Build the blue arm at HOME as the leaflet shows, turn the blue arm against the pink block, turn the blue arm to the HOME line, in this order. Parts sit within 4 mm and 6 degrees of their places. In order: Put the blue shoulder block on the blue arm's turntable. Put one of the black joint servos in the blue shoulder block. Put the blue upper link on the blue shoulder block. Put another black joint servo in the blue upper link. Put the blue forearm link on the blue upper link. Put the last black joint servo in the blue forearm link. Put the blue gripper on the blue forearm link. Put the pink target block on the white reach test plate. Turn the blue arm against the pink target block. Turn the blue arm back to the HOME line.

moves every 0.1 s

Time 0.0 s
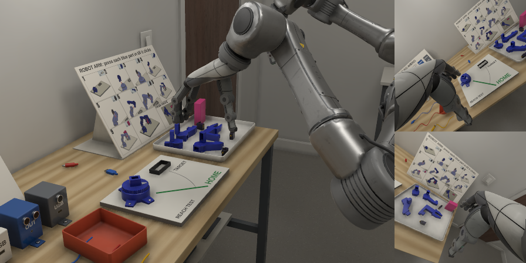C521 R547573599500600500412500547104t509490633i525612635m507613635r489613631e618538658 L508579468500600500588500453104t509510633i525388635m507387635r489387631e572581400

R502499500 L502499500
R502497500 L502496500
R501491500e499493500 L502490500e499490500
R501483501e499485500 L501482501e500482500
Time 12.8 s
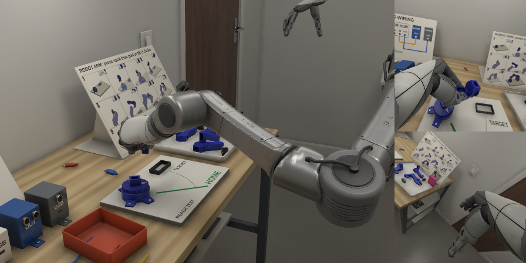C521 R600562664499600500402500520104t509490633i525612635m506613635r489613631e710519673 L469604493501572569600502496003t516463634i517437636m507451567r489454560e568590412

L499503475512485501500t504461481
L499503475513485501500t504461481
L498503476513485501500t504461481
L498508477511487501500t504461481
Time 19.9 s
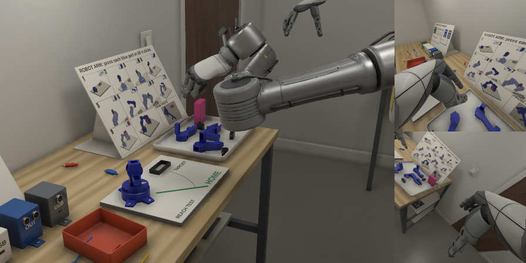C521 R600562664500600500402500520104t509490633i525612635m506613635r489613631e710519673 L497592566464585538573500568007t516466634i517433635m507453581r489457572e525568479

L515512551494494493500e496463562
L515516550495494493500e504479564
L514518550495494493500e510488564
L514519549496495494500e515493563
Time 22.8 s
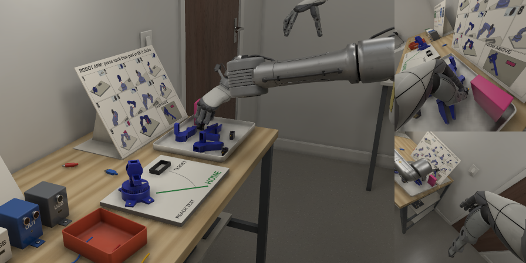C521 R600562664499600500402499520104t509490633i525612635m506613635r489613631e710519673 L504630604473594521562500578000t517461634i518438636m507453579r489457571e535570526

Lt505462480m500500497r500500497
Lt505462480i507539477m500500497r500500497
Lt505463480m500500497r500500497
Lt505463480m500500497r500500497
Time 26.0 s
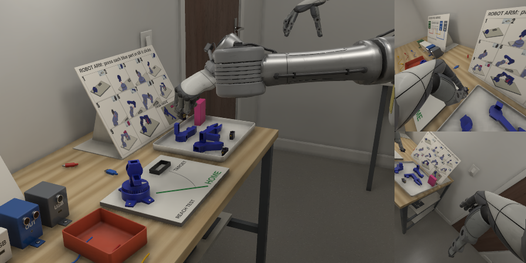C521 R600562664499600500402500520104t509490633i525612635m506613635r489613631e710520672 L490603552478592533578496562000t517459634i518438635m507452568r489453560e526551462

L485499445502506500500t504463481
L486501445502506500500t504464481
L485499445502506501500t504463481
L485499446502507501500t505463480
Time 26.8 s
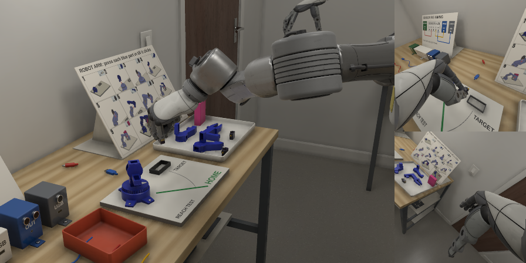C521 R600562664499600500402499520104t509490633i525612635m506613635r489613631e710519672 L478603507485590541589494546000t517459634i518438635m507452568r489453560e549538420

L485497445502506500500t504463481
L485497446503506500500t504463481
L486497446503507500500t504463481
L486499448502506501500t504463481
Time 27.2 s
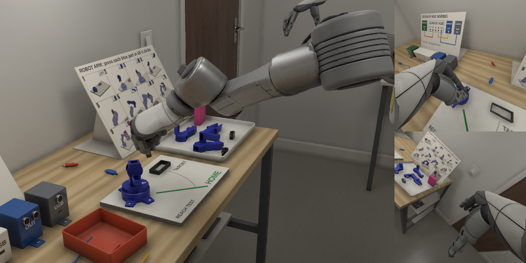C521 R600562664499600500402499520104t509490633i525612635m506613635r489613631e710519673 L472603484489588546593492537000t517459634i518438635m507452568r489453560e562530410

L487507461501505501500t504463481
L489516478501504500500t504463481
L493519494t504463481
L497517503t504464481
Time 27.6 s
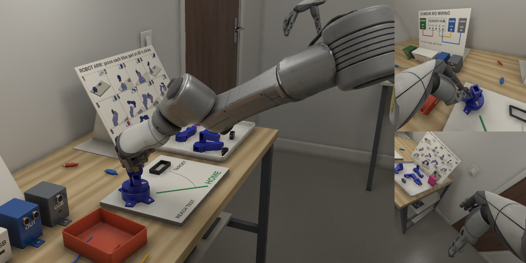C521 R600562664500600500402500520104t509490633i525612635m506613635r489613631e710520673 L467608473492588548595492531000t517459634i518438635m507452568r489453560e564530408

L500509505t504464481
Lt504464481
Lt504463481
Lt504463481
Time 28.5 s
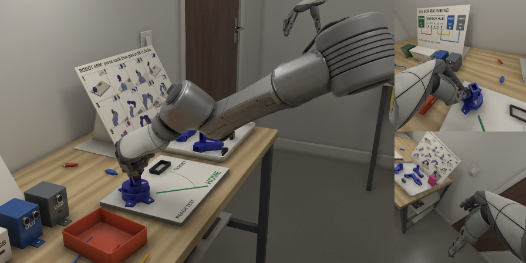C521 R600562664500600500402500520104t509490633i525612635m506613635r489613631e710520673 L467611475492588547595492531000t517459634i518438635m507452568r489453560e562532409

Lt505464481
Lt505464481
Lt505464481
L500499500502500497500t505464481
L498499499506499492500t505464481
L498500499507499491500t505464481
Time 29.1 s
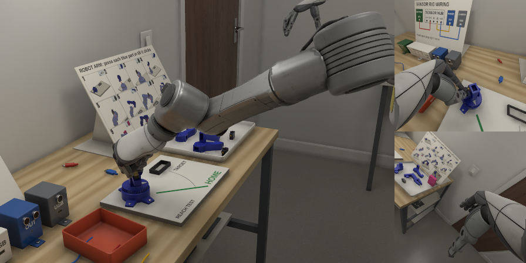C521 R600562664499600500402500520104t509490633i525612635m506613635r489613631e710519673 L466611475496586551594486531000t517459634i518438635m507452568r489453560e562532409

L500502500t505464481
L501502500t505464481
L501502499t505464481
L501501498t505464481
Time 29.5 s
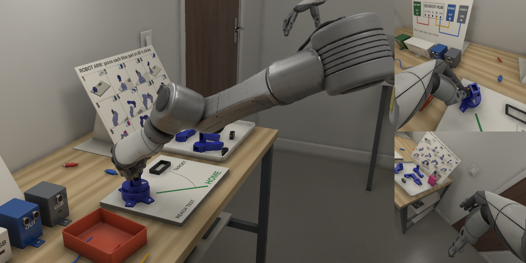C521 R600562664500600500402500520104t509490633i525612635m506613635r489613631e710519673 L466612475499584554593481531000t517459634i518438635m507452568r489453560e561532410

L500501497t505464481
L499500496t505464481
L499501496t505464481
L500501497497500501500t505463481
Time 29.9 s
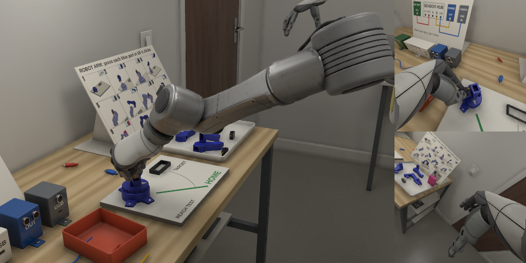C521 R600562664499600500402499520104t509490633i525612635m506613635r489613631e710519673 L466612474499584554593481531000t517460634i518439635m507452568r489453560e561533410

L502502500492500504500t505463481
L503503502488500507500t505463481
L504504504487500509500t505463481e495504503
L504505504488500508500t505463481
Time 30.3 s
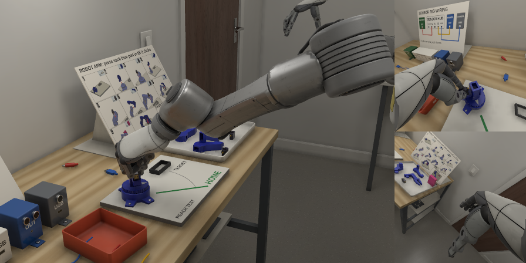C521 R600562664499600500402499520104t509490633i525612635m506613635r489613631e710519673 L467612475490592539594496533000t517459634i518438635m507452568r489453560e560533410

L503506505491500506500t505463481
L502507504494500503500t505463481
Lt505463481
Lt505463481
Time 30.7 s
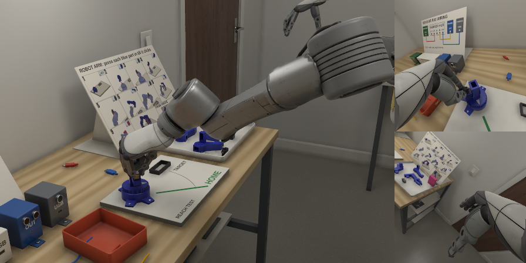C521 R600562664499600500402499520104t509490633i525612635m506613635r489613631e710519673 L467613475486593533594503533000t517459634i518438635m507452568r489453560e559534411

Lt505463481
Lt505463481
L500506501501500499500t505463481
L500504501503500498500t505463481
L500501500506500497500t505463481
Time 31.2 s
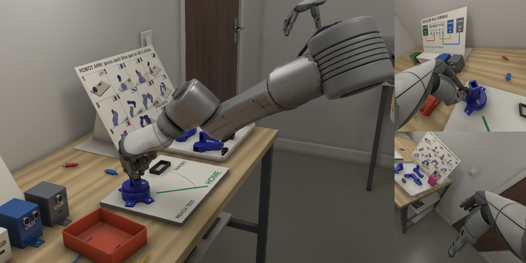C521 R600562664499600500402499520104t509490633i525612635m506613635r489613631e710519673 L467612475487593535594501533000t517459634i518438635m507452568r489453560e560534410

L500498499509501497500t505463481
L500496498510501497500t505463481
L501494498508501497500t505463481
L501494497505500499500t505463481
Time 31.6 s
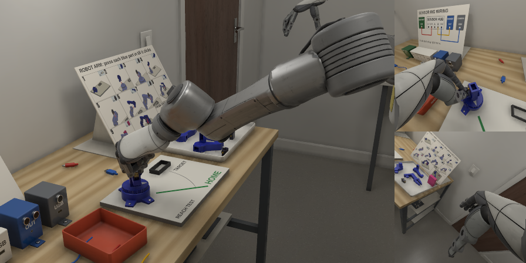C521 R599562664500600500402500520104t509490633i525612635m506613635r489613631e710519673 L467611475491588546595493532000t517459634i518438635m507452568r489453560e561532409

L502496498t505463481
L502498499501500500500t505463481
Lt505463481
Lt505463481
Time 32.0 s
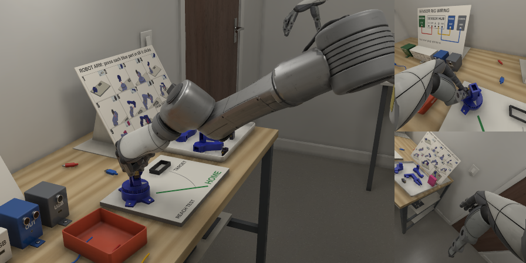C521 R600562664499600500402499520104t509490633i525612635m506613635r489613631e710519673 L467610475491587548594492532000t517459634i518438635m507452568r489453560e562531409

Lt505463481
Lt505463481
Lt505463481
L502500500t505463481
Lt505463481
Lt505463481
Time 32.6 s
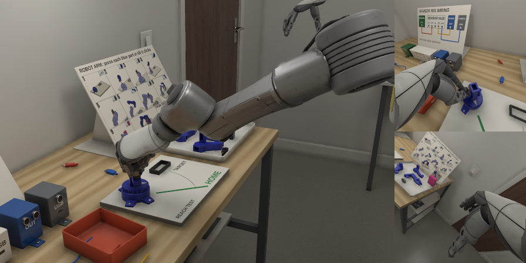C521 R600562664500600500402500520104t509490633i525612635m506613635r489613631e710519673 L467611475491587548594492532000t517459634i518438635m507452568r489453560e562532409

Lt505463481
Lt505463481
L500499500501500499500t505463481
L498499500503501494500t505463481
L496499500506502490500t505463481
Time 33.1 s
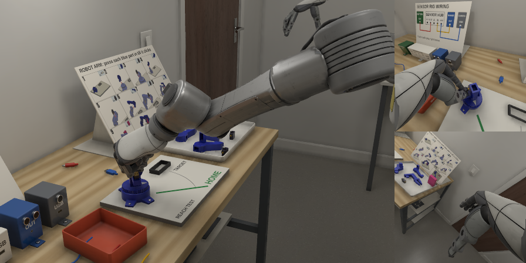C521 R600562664499600500402500520104t509490633i525612635m506613635r489613631e710519673 L467611475495587550594488531000t517459634i518438635m507452568r489453560e562531409

L498500501505502493500t505464481
L500502500t505464481
L502503499t505464481
L501502499t505463481
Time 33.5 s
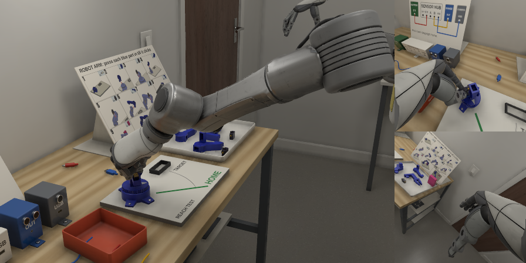C521 R600562664500600500402500520104t509490633i525612635m506613635r489613631e710519673 L466612475501584554594481529000t517459634i518438635m507452568r489453560e560532410

L500501498t505464481
L500502496t505464481
L499502496t505464481
L499502496499499500500t505464481
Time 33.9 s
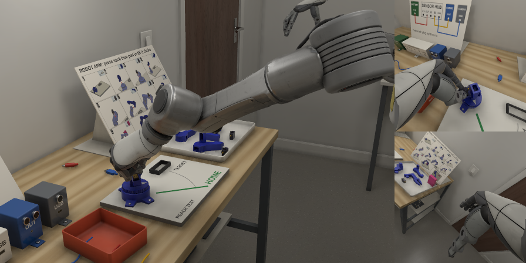C521 R600562664499600500402499520104t509490633i525612635m506613635r489613631e710519673 L466612474501584554594481529000t517460634i518439635m507452568r489453560e560532410

L501501499495500503500t505463481
L503502502490500506500t505463481
L504503504487500508500t505463481
L504503505487500509500t505463481
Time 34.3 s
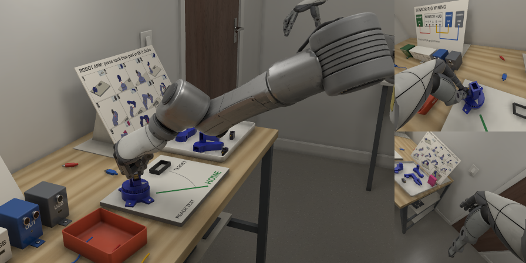C521 R600562664499600500402499520104t509490633i525612635m506613635r489613631e710519673 L466612475493591541595493531000t517460634i518439635m507452568r489453560e560533410

L503505505490500507500t505463481
L503506505493500505500t505463481
L502506504496501503500t505463481
Lt505463481
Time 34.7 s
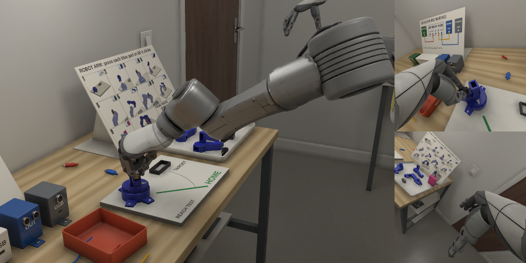C521 R600562664499600500402499520104t509490633i525612635m506613635r489613631e710519673 L467613475487594533595503531000t517460634i518439635m507452568r489453560e559534410

Lt505463481
L500506502500500499500t505463481
Lt505463481
Lt505463481
Lt505463481
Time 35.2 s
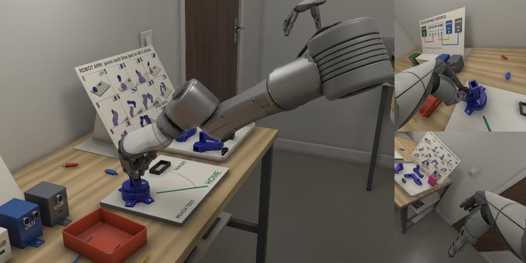C521 R600562664499600500402499520104t509490633i525612635m506613635r489613631e710519673 L467613475487594533595502531000t517460634i518439635m507452568r489453560e559534410

L500504502502500499500t505463481
L500502501505500498500t505463481
L500499499508501497500t505463481
L500496498510501496500t505463481
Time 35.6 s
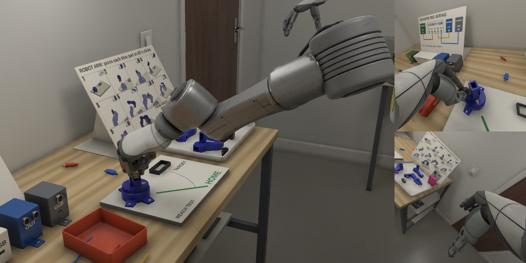C521 R600562664500600500402500520104t509490633i525612635m506613635r489613631e710519673 L467612475489592539595498531000t517460634i518439635m507452568r489453560e560533410

L501494498509501497500t505463481
L501493497507500498500t505463481
L502495497504500499500t505463481
L501497499t505463481
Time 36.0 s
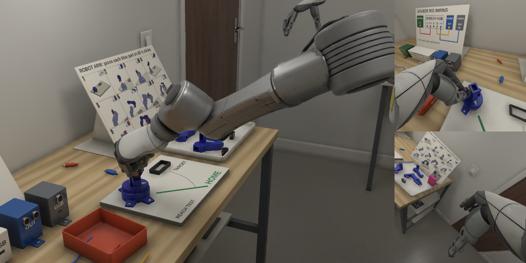C521 R600562664499600500402499520104t509490633i525612635m506613635r489613631e710519673 L467610475493587548595492530000t517460634i518439635m507452568r489453560e562532409

Lt505463481
Lt505463481
L501499500501500499500t505463481
L500499499504499495500t505463481
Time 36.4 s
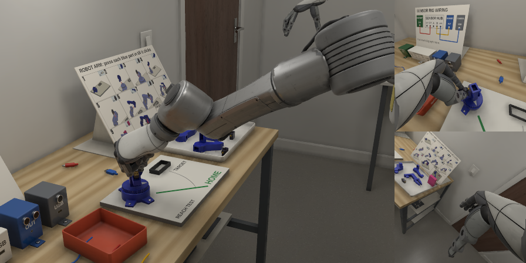C521 R600562664500600500402500520104t509490633i525612635m506613635r489613631e710519673 L467610475493587549595491530000t517460634i518439635m507452568r489453560e562532409

L500500499506499491500t505463481
L500502500505500492500t505463481
L500503500t505463481
L501503499t505463481
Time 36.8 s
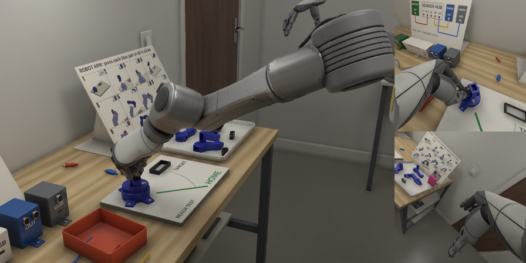C521 R600562664500600500402500520104t509490633i525612635m506613635r489613631e710519673 L466611475501584555594480529000t517460634i518439635m507452568r489453560e561531410

L501502499t505463481
L501502497t505463481
L500502496t505463481
L499502495t505463481
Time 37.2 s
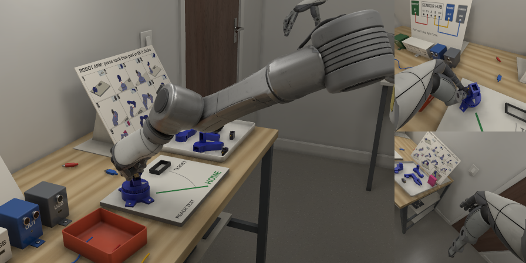C521 R600562664499600500402499520104t509490633i525612635m506613635r489613631e710519673 L466612475501584554594480529000t517460634i518439635m507452568r489453560e561532410

L499503496499500501500t505463481
L502503499494500503500t505463481
L504502502489500506500t505463481
L504503504487500508500t505463481
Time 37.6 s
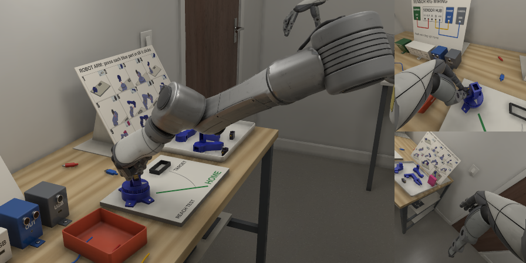C521 R600562664500600500402500520104t509490633i525612635m506613635r489613631e710519673 L466612474499587550594484530000t517460634i518439635m507452568r489453560e561532410

L504503505488500509500t505463481
L504504504490500507500t505463481
L504504503493500505500t505463481
L503503502496500503500t505463481
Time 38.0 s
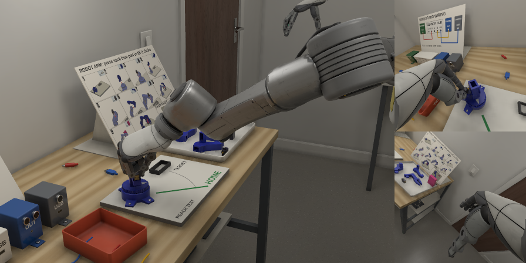C521 R600562664500600500402500520104t509490633i525612635m506613635r489613631e710519673 L467614475488593534595500531000t517460634i518439635m507452568r489453560e560535410

Lt506463481
L502501500t506463481
Lt506463481
Lt504471487i506531484
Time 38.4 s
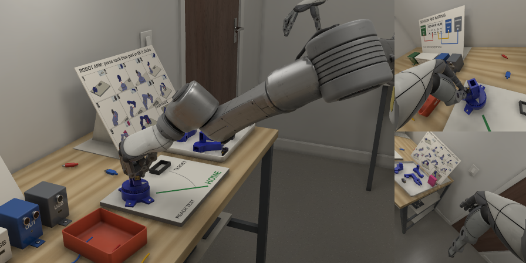C521 R600562664500600500402500520104t509490633i525612635m506613635r489613631e710519673 L467614476487594533595502531000t517460634i518439635m507452568r489453560e559535410

Lt501490497i502511496
Lt500501500i500499500
hold
hold
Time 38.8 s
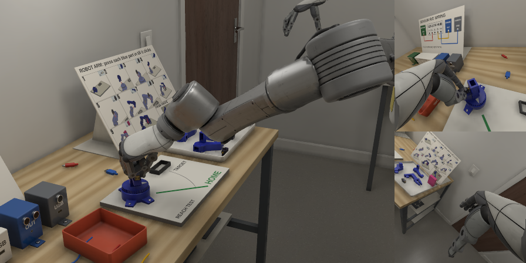C521 R600562664500600500402500520104t509490633i525612635m506613635r489613631e710519673 L467614476487594533595502531001t517462634i517436636m507452568r489453560e559535410

Lt500501500i500500499
Lt500503500i500498500
Lt499507500i499495500m500501503r500501503
Lt499506500i499494500m500503505r500501506
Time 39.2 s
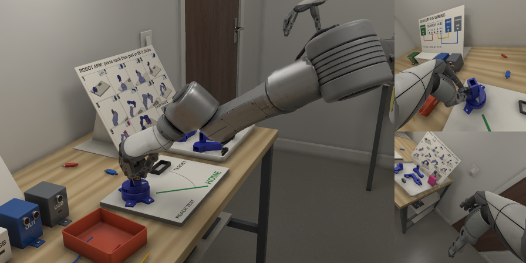C521 R600562664500600500402500520104t509490633i525612635m506613635r489613631e710519673 L467614476487594533595502531004t516463634i517435635m507452568r489453560e559535410

Lt500503500i499496500m500501508
Li500499500m500500505r500501506
Li500501500m500500503r500502505
Lm500500502r500502504
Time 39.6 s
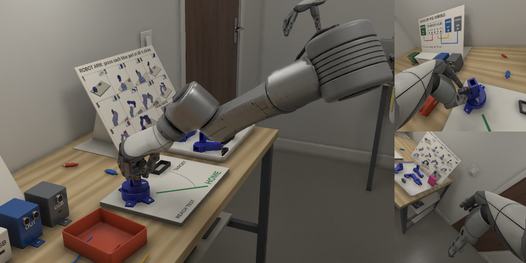C521 R600562664500600500402500520104t509490633i525612635m506613635r489613631e710519673 L467614476487594533595502531009t516468634i517430635m507453576r489455568e559535410

Lm500501503r500501503
L501498499m499500502
L502492497m499500502
L503484495m500499502
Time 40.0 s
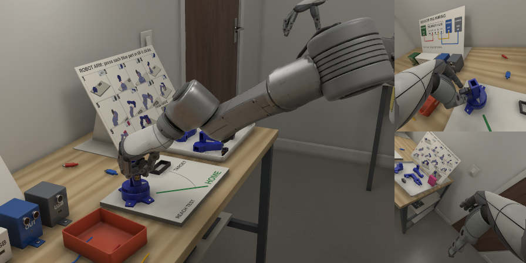C521 R600562664500600500402500520104t509490633i525612635m506613635r489613631e710519673 L467612475487594533595502531009t516468634i517431635m507454578r489456571e560534410

L504474493m500499502
L505466493t499503500i499498500
L507459499501503500500t499506500i499494500
L510460509503506500500
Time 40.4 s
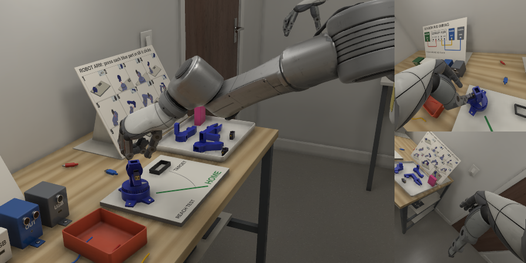C521 R600562664500600500402500520104t509490633i525612635m506613635r489613631e710519673 L469600473488593534595502530013t515470634i516429635m507453580r489456571e565527408

L515475526505510501500
L518492541506513501500i500499500
L519504547507515500500
L518506548507516500500e487507508
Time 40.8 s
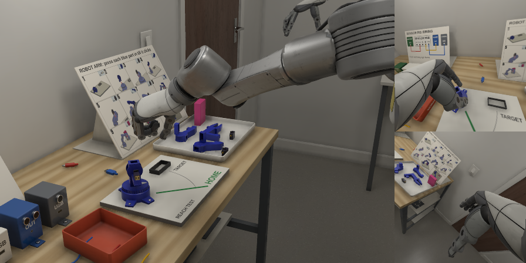C521 R600562664500600500402500520104t509490633i525612635m506613635r489613631e710519673 L476595488493590542599501513018t515473634i516425635m507453580r489456571e565527408

L519506549508516499500
L519505549508516499500
L520506548508516499500
L519506549508516499500
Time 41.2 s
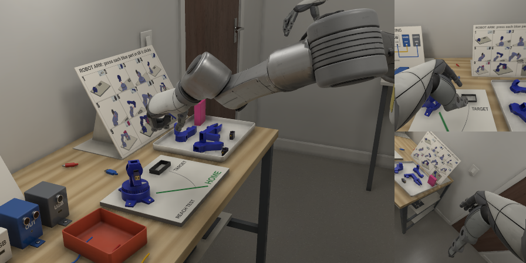C521 R600562664499600500402500520104t509490633i525612635m506613635r489613631e710519673 L483597509505585552600500490018t515473634i516426635m507453580r489456571e559531412

L519506549507516498500
L519506549507515498500
L519505549508515498500
L518505548508515498500
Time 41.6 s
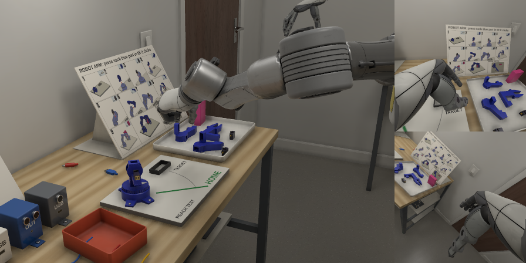C521 R600562664500600500402500520104t509490633i525612635m506613635r489613631e710519673 L491600530520579558595499468018t515473634i516426635m507453580r489456571e550538419

L518506548507516498500e475509528
L518507548506515497500
L516514544506513497500
L514523537505511497500
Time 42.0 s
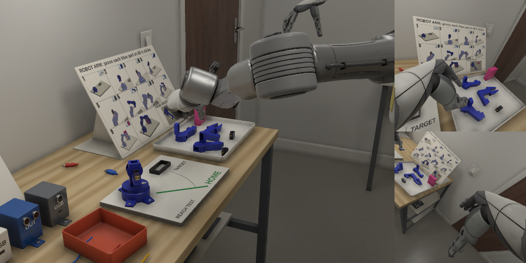C521 R600562664500600500402500520104t509490633i525612635m506613635r489613631e710519673 L500605553537572559585500447018t515473634i516426635m507453580r489456571e540542431

L509528521503507498500
L504527507
L501517499
hold
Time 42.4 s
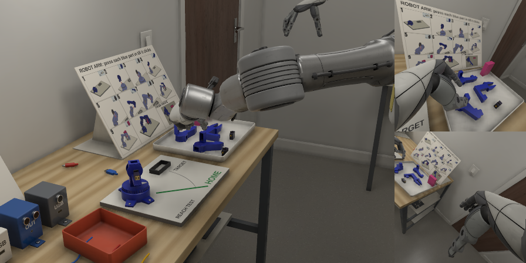C521 R600562664499600500402500520104t509490633i525612635m506613635r489613631e710519672 L501614556541570558582499443018t515473634i516426635m507453580r489456571e536548436

hold
hold
L501500500
L501500499
